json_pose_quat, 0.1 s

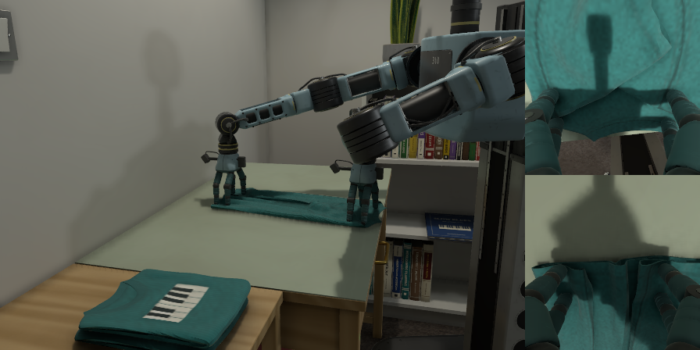R 632 -231 20, 1 2 -100, -36 -93 -2, 97, tips 18 -57 132, 19 57 131, -19 58 131, -19 -56 132. L 263 -59 18, 0 0 -100, -44 -90 0, 112, tips 19 66 131, 19 -66 131, -19 -66 131, -19 66 131. Base. Camera 515 1073 413, 1 -97 -25, -100 0 -3
{"right": {"position": [0.632, -0.231, 0.020], "rotation": [0.008, -0.983, 0.183, -0.001], "gripper": 0.097, "thumb": [0.018, -0.057, 0.132], "index": [0.019, 0.057, 0.131], "middle": [-0.019, 0.058, 0.131], "ring": [-0.019, -0.056, 0.132]}, "left": {"position": [0.263, -0.059, 0.018], "rotation": [0.000, 0.974, -0.226, 0.001], "gripper": 0.112, "thumb": [0.019, 0.066, 0.131], "index": [0.019, -0.066, 0.131], "middle": [-0.019, -0.066, 0.131], "ring": [-0.019, 0.066, 0.131]}, "base": [0.000, 0.000, 0.000]}

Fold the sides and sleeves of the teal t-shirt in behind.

{"right": {"position": [0.629, -0.212, 0.019], "rotation": [0.008, -0.987, 0.157, 0.000], "gripper": 0.096, "thumb": [0.018, -0.056, 0.132], "index": [0.019, 0.055, 0.131], "middle": [-0.019, 0.057, 0.131]}, "left": {"position": [0.250, -0.060, 0.018], "rotation": [0.000, 0.980, -0.201, 0.001], "thumb": [0.019, 0.066, 0.130]}}
